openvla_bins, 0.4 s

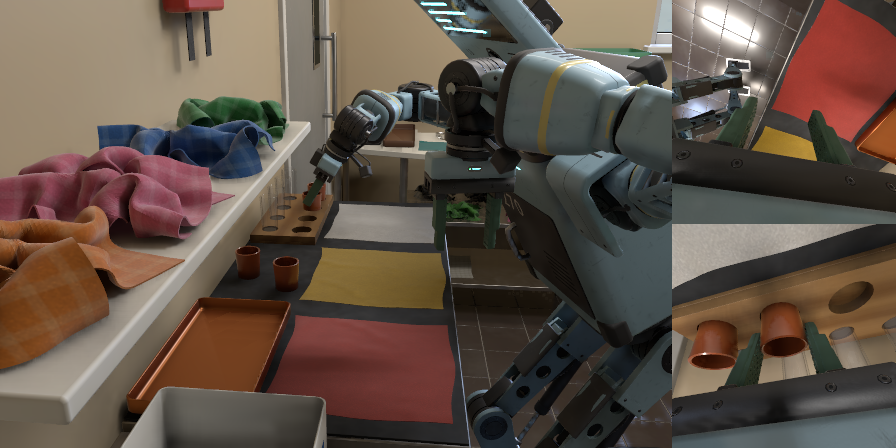R -61 -66 1498, -49 79 37, -15 34 -93, 47. L 177 21 846, 1 94 33, -100 3 -7, 59. Base. Camera 498, -1 -94 -34

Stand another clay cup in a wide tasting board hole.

128 128 128 128 128 128 141 128 128 128 128 128 128 137 128 128 128
